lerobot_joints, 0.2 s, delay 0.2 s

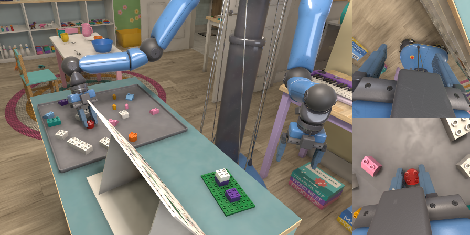R joints 48 29 62 24 -97 -103, 480 -528 828, 23 36 -91, 83 -55 0, 30. L joints 2 10 100 0 -110 -2, 491 228 866, 0 0 -100, 0 -100 0, 94. Torso joints 700. Base. Camera 1198 21 1394, -82 -23 -53, -29 96 4
{"right_j1.pos": 48.4, "right_j2.pos": 28.7, "right_j3.pos": 61.8, "right_j4.pos": 24.3, "right_j5.pos": -96.9, "right_j6.pos": -103.2, "right_grip.pos": 32, "left_j1.pos": 1.7, "left_j2.pos": 10.1, "left_j3.pos": 100.1, "left_j4.pos": 0.0, "left_j5.pos": -110.2, "left_j6.pos": -1.7, "left_grip.pos": 100, "t1.pos": 700.4, "forward.pos": 0.0, "left.pos": 0.0, "turn_left.pos": 0.0}

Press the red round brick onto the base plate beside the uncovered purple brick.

{"right_j1.pos": 47.6, "right_j2.pos": 26.8, "right_j3.pos": 70.0, "right_j4.pos": 24.8, "right_j5.pos": -102.1, "right_j6.pos": -99.6, "right_grip.pos": 0, "left_j1.pos": 1.7, "left_j2.pos": 10.1, "left_j3.pos": 100.2, "left_j4.pos": 0.0, "left_j5.pos": -110.3, "left_j6.pos": -1.7, "left_grip.pos": 100, "t1.pos": 700.3, "forward.pos": 0.0, "left.pos": 0.0, "turn_left.pos": 0.0}
